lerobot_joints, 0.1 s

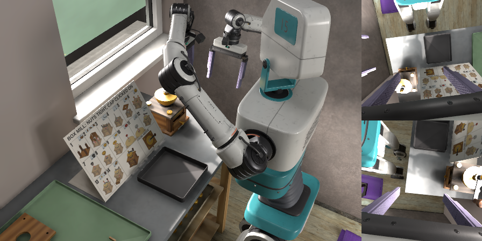R joints 95 68 -70 119 -69 101 -32, 363 -255 277, 1 19 -98, 100 -3 0, 128. L joints 130 1 -102 66 -50 97 -115, 440 -33 387, 0 0 -100, -3 100 -1, 128. Torso joints 377. Base. Camera -196 1000 1215, 40 -65 -65, -85 -52 0
{"right_j1.pos": 95.0, "right_j2.pos": 67.6, "right_j3.pos": -69.6, "right_j4.pos": 119.4, "right_j5.pos": -69.4, "right_j6.pos": 101.4, "right_j7.pos": -32.1, "right_grip.pos": 100, "left_j1.pos": 129.6, "left_j2.pos": 0.7, "left_j3.pos": -102.2, "left_j4.pos": 65.6, "left_j5.pos": -49.5, "left_j6.pos": 96.6, "left_j7.pos": -115.4, "left_grip.pos": 100, "t1.pos": 377.2, "forward.pos": 0.0, "left.pos": 0.0, "turn_left.pos": 0.0}

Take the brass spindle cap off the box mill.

{"right_j1.pos": 92.4, "right_j2.pos": 65.2, "right_j3.pos": -69.5, "right_j4.pos": 110.2, "right_j5.pos": -70.7, "right_j6.pos": 99.1, "right_j7.pos": -39.0, "right_grip.pos": 69, "left_j1.pos": 128.9, "left_j2.pos": -0.1, "left_j3.pos": -105.2, "left_j4.pos": 65.6, "left_j5.pos": -49.7, "left_j6.pos": 89.8, "left_j7.pos": -97.4, "left_grip.pos": 69, "t1.pos": 377.2, "forward.pos": 0.0, "left.pos": 0.0, "turn_left.pos": 0.0}
